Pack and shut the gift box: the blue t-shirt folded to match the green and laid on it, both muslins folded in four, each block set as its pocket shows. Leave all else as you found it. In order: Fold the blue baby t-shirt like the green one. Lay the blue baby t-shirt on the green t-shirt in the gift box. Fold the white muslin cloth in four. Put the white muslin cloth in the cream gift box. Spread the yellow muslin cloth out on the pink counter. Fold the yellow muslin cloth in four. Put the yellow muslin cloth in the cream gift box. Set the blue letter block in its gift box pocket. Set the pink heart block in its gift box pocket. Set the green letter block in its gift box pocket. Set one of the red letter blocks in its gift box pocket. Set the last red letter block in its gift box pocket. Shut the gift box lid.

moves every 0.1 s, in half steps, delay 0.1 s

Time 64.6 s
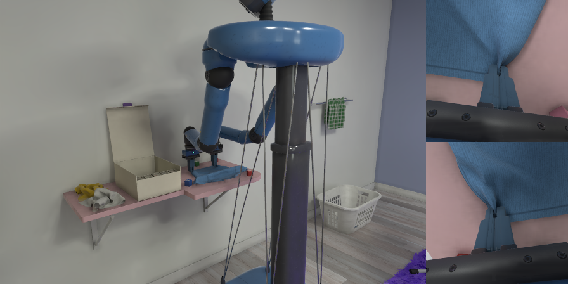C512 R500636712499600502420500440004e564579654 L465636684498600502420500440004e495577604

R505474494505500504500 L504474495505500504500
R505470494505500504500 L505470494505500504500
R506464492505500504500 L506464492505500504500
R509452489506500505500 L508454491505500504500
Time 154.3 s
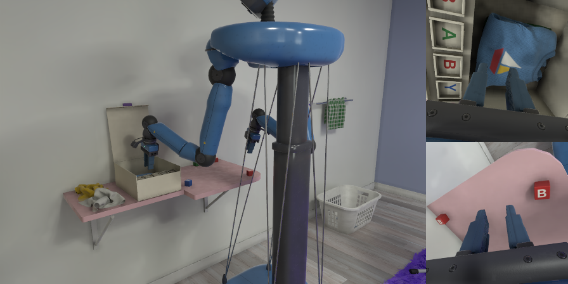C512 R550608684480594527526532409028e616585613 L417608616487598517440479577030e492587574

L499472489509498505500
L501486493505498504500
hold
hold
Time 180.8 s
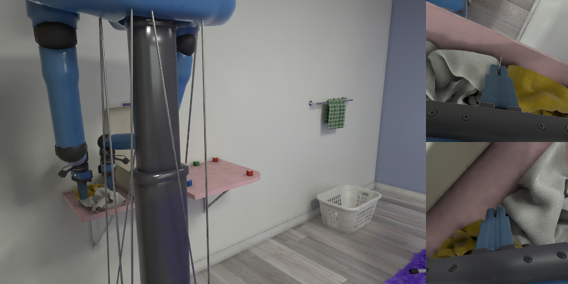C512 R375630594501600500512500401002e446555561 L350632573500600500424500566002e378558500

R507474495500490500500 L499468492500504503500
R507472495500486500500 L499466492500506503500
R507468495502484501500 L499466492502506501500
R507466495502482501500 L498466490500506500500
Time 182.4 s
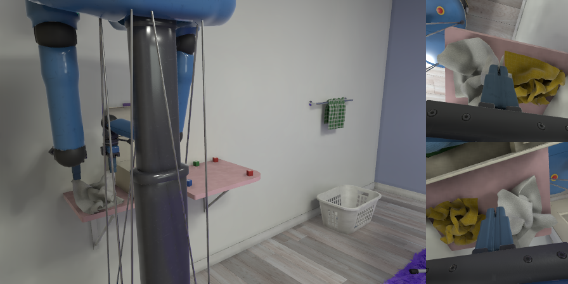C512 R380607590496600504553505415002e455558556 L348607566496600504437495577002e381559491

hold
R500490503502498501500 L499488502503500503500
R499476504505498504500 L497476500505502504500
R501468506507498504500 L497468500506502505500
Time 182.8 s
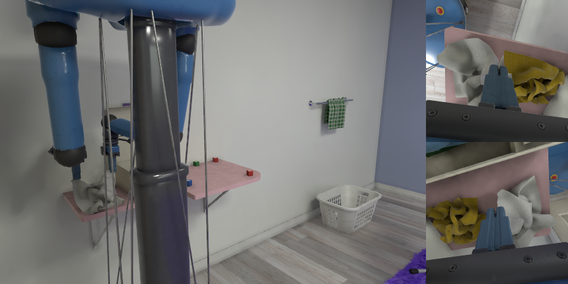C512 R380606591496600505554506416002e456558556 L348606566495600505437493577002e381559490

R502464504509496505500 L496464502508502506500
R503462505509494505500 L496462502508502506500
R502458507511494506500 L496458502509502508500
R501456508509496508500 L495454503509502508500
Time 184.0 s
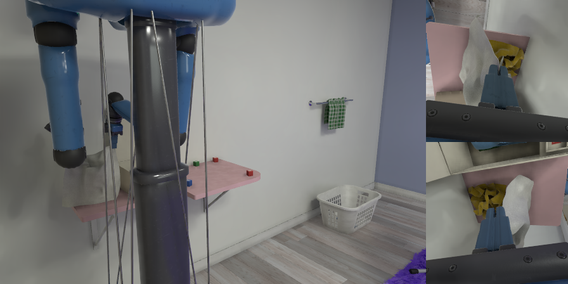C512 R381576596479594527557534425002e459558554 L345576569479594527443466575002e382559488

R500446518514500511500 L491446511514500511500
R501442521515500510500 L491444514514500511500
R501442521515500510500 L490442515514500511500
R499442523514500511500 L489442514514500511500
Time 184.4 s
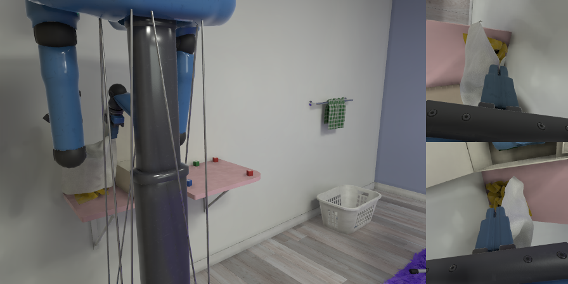C512 R381564601472589537554546430002e458558555 L343564572472589536446454571002e382559490

R499444523515500513500 L489444514515500513500
R499446523515500510500 L489446514515500513500
R501448521515500510500 L489448514515500510500
R499452520512500510500 L491454514512500507500
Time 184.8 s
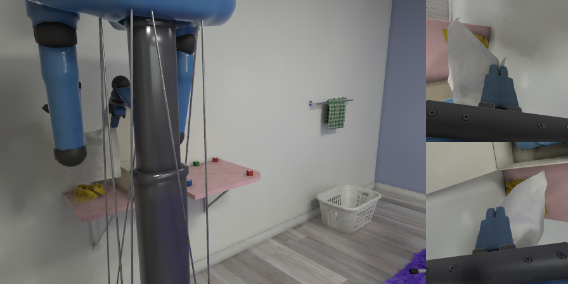C512 R381552606465582546550558435002e456558556 L340552575464581546451442565002e381559493

R499458517511500509500 L491458511511500509500
R500464516509500508500 L492464509509500508500
R500472513508500506500 L494470508508500506500
R501484506 L497484503
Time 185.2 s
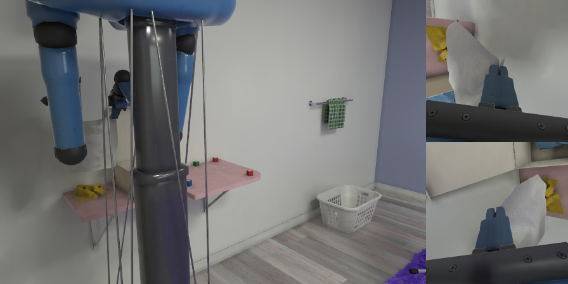C512 R381544609460576552546566440002e454558557 L338544577460575552454434560002e380558496

hold
hold
R500500500
hold
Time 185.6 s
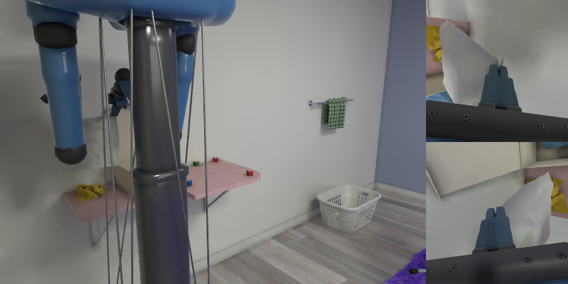C512 R381542610459575553545567441002e454557557 L338542577459574553455433559002e380558496

hold
hold
hold
L500498500
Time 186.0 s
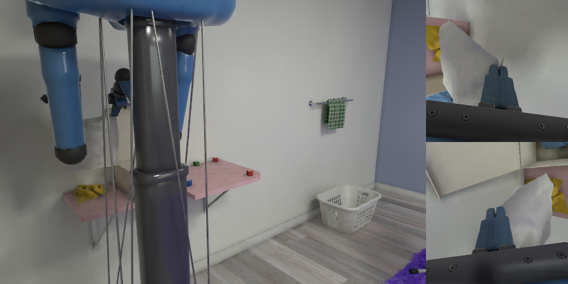C512 R381542610459575553545566441002e454557557 L338542577459575553455433559002e380558496

hold
hold
hold
hold
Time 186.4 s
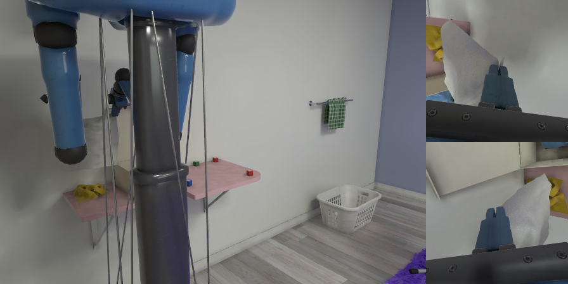C512 R381542610459575553545566441002e454557557 L338542577459575553455433559002e379558496

hold
hold
hold
R503496503502500501500 L500496503502500501500
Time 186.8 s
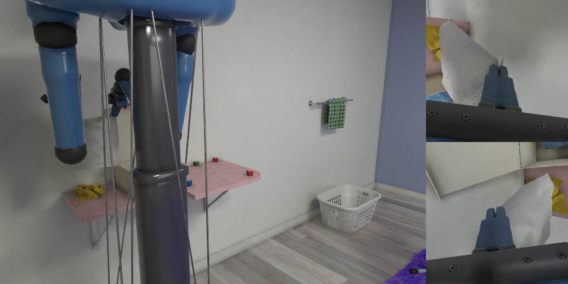C512 R381542610459575553545566441002e454557557 L338542577459575553455433559002e379558496

R505494507 L501494506
R507492511502500501500 L501492506502500501500
R508490512 L501490506502500501500
R508488512502500501500 L502488507502500501500
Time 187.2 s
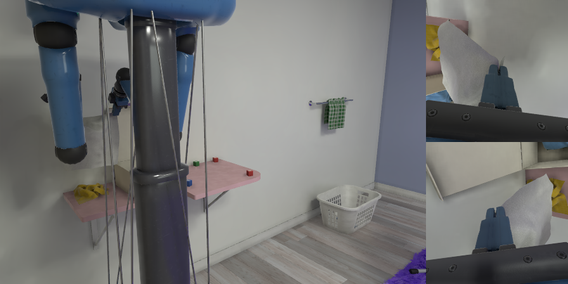C512 R382541611459574553545567441002e454557558 L338541578459574554455432559002e379558498

R509488515503500503500 L502488507502500501500
R510488516 L501488508502500501500
R511486514502500501500 L501488508503500503500
R511486514502502501500 L501488508
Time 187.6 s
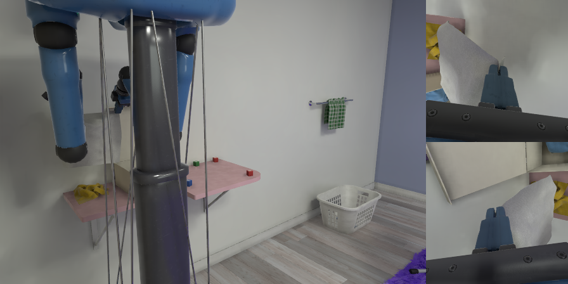C512 R384538615458573554544569442002e454557559 L338538580458573555456431558002e379558500

R509488515504502501500 L502488507502500501500
R507490514 L501488506502500501500
R507490511502500501500 L501490506
R506490508 L501492506502500501500
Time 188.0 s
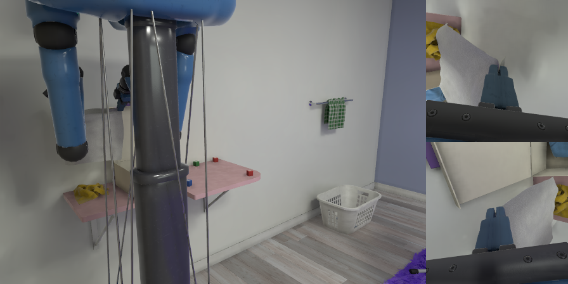C512 R386536618458571556543570443002e453557560 L339536582457571556457430557002e378557503

R506492508502500501500 L501494506
L500496503
hold
hold
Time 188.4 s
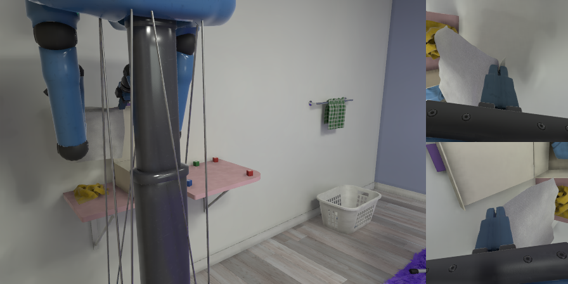C512 R387535619457571556543571444002e453557560 L339535583457571556457430556002e378557504

hold
B500498500
B500494500
B500488500
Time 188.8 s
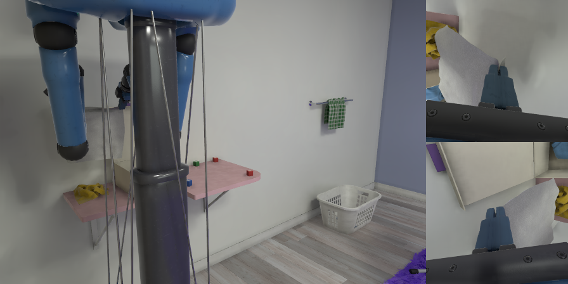C512 R387535619457571556543571444002e454557561 L339535583457571556457429556002e379557504

B500482500
B500477500
B500472501
B500467501
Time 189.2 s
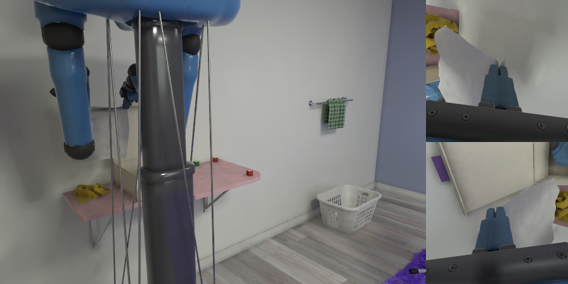C512 R394535624457571556543571444002e462557567 L346535588457571556457429556002e386557510

B500462501
B500458500
L502498501 B500454500
B500450501
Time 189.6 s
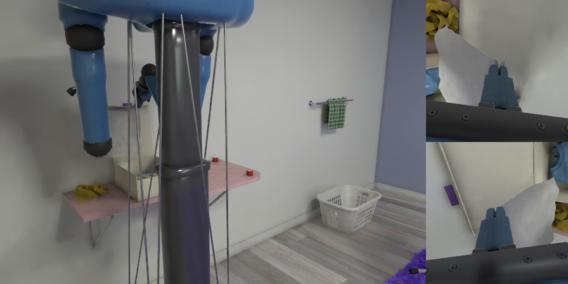C512 R408535634457571556543571444002e476557578 L359535598457571556457430556002e401557521

B500447501
B501445501
B501443501
B500441501
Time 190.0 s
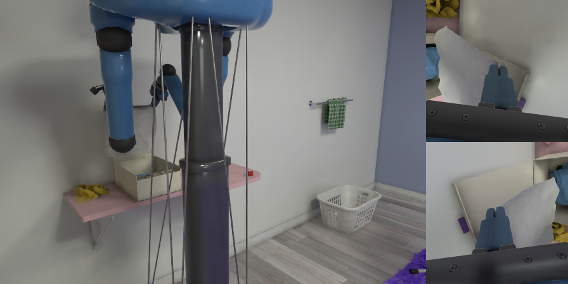C512 R426535649457571556543571444002e495557592 L378535612457571556457429556002e420557536

B500439501
B500439501
B500439501
B500439501
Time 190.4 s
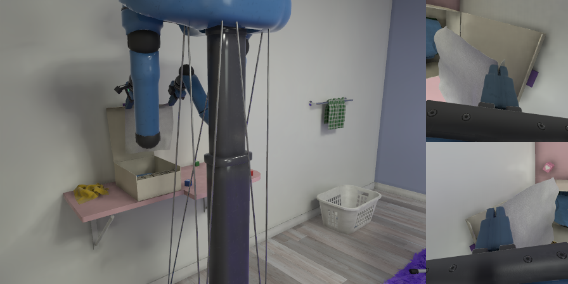C512 R447535665457571556543571444002e517557608 L399535628457571556457430556002e442557551

B501440501
B500442501
L498500499 B500444501
B500446501
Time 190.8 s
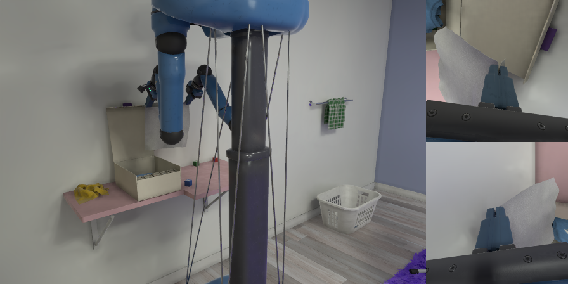C512 R468535681457571556543571444002e537557624 L420535644457571555457430556002e462557567

B500447503
B498452500
B498457500
B499461500
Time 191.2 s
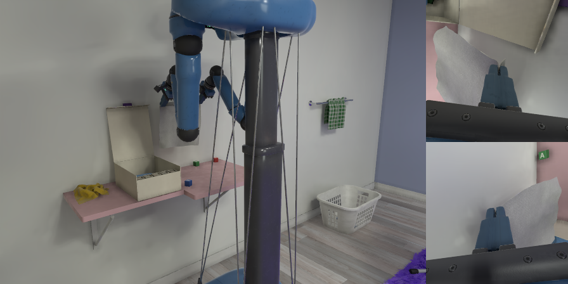C512 R484535695457571555544570444002e555557636 L436535658456571555456430556002e480557578

B499466500
B499471500
B500476500
B501481500
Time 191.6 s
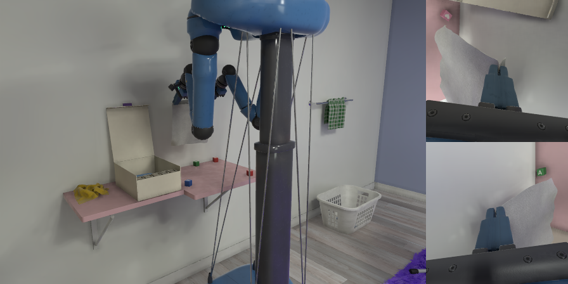C512 R497535703456571556544571444002e566557644 L449535666456571555456430556002e491558586

B500486500
B500491500
hold
hold
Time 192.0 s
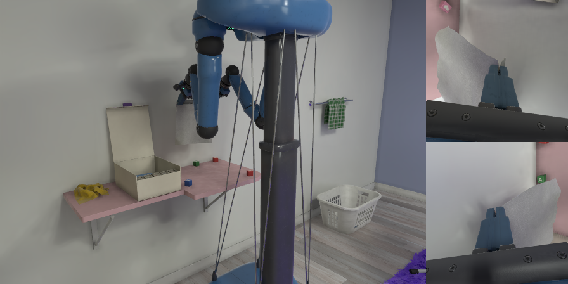C512 R501534706456571556543571444002e569557647 L454534669456571555456429556002e494557589

hold
hold
hold
hold
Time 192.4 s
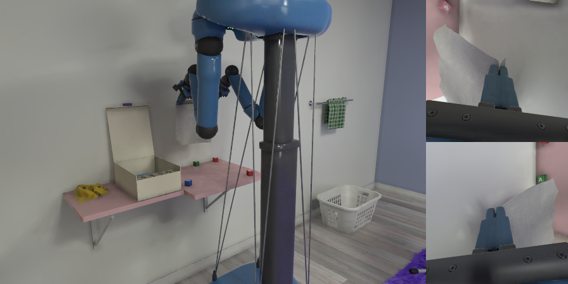C512 R500535706457571556544571444002e569557647 L452535669456571555456430556002e494557589

hold
hold
hold
hold
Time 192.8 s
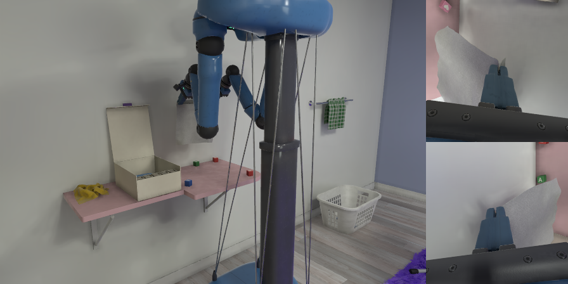C512 R501535706456571556544571444002e569557647 L453534669456571555456429556002e494557589

hold
hold
hold
hold
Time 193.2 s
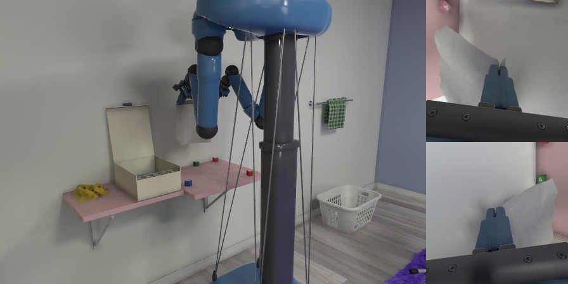C512 R500535706456571556544571444002e569557647 L452535669456571555456430556002e494557589

hold
hold
hold
R499514502498500499500 L497514500498500499500
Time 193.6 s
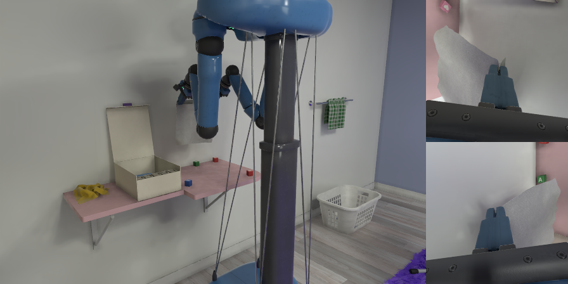C512 R500535706456571556544571444002e569557647 L453535669456571555456430556002e494557589

R496528505497500497500 L496528505497500497500
R494538508495502496500 L492538509495500496500
R491544508495502496500 L488544511495502496500
R488548511494500495500 L487550513494502495500
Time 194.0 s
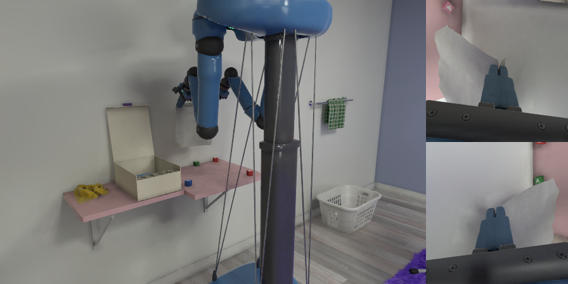C512 R499541708458573554545568442002e571558646 L451541671458574553455432558002e494558587

R488552511494500495500 L486552511494500495500
R488554511494502495500 L487554513494500495500
R488554511494502495500 L488554511494502495500
R492552509494500495500 L490552510494502495500
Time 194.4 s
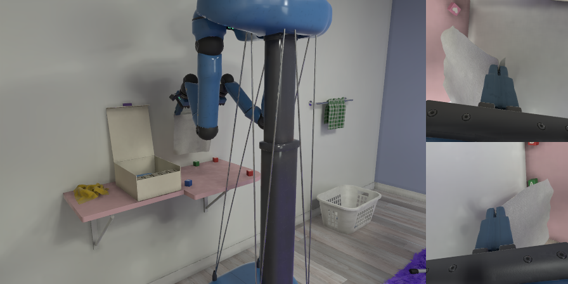C512 R496553711462578550547563438002e572558646 L447553674462578550452437562002e494558585

R494550508494500495500 L492550506494502495500
R495546503494500495500 L496546505495500496500
R497542500495500496500 L497542503495500496500
R501538498497500497500 L501538498494500498500
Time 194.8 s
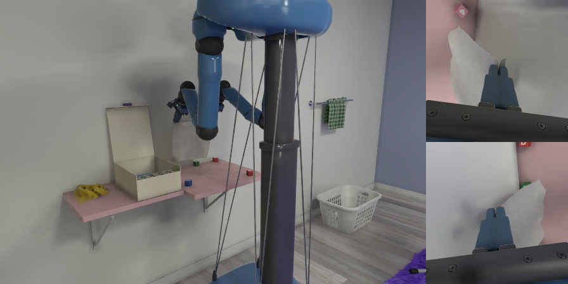C512 R494563713465581546549558435002e573558646 L446563676465581547451442565002e494558584

R504532495497500497500 L502534494494500498500
R506528492497500497500 L506530492497500497500
R509528489497500497500 L509528489497500497500
R510530488495500496500 L510528488497500497500
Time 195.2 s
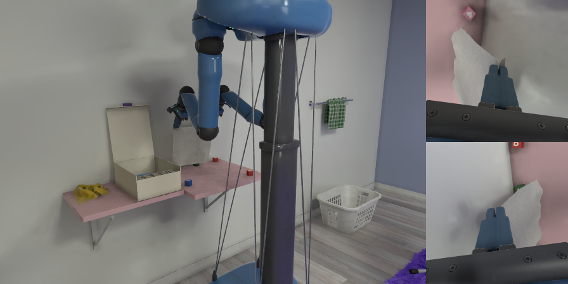C512 R494570712467583544551555434002e575558644 L446570675467584544449445567002e495559582

R509528486 L509528486497500497500
R510528485497500497500 L510528485497500497500
R514528483495500496500 L514528483495500496500
R516528480494500495500 L516528480495500496500
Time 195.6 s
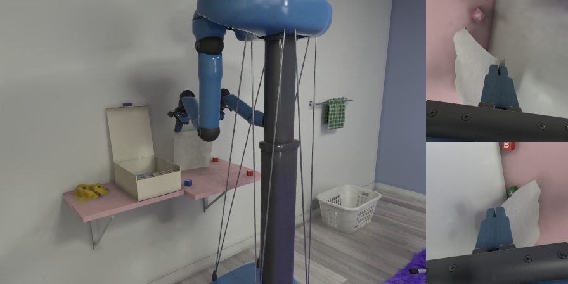C512 R496576709469585542552552432002e578559642 L448576673469586542448448568002e496559578

R519528477494500495500 L517530476494500495500
R521530471494500495500 L520530472493500496500
R523530469494500495500 L524528471493500496500
R523528469494500495500 L525528469494500495500
